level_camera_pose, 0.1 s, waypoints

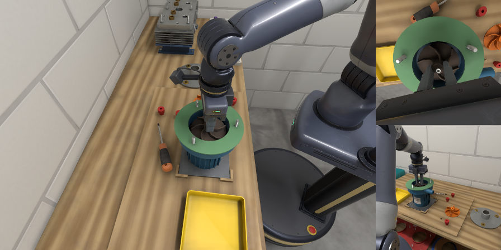R 55 410 331, -1 100 0, -4 0 100, 24. Base. Camera 596, 0 78 62, 100 0 0
R514603333499600500496500600024 B500500500

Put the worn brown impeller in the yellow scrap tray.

R514599333500600500496500600000
